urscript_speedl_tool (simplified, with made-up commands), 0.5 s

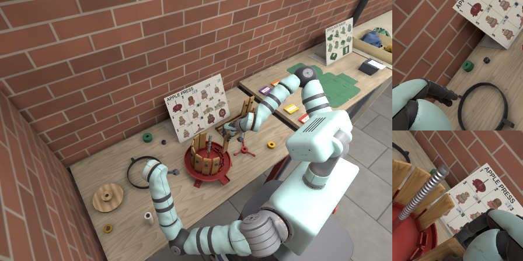R 184 865 694, -1 100 1, -75 -1 67, 6, tips 13 29 104, 17 48 105, 4 47 106. L -151 850 467, 0 100 0, 44 0 -90, 81, tips 13 10 103, 18 -89 104, 3 -90 105. Base. Camera 1092, 2 76 65, 100 -3 0

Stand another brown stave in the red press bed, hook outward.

right: speedl(in_tool([0.151, -0.076, 0.005, 0.00, 0.01, -0.10]), a=5)
right: rq_move(255)
right: set_thumb([0.000, 0.000, 0.000])
right: set_index([0.000, 0.000, 0.000])
right: set_middle([0.000, 0.000, 0.000])
left: speedl(in_tool([-0.001, 0.001, 0.000, 0.00, 0.00, 0.00]), a=5)
left: rq_move(0)
left: set_thumb([0.000, 0.000, 0.000])
left: set_index([0.000, 0.000, 0.000])
left: set_middle([0.000, 0.000, 0.000])
set_base([0.000, 0.000, 0.000])
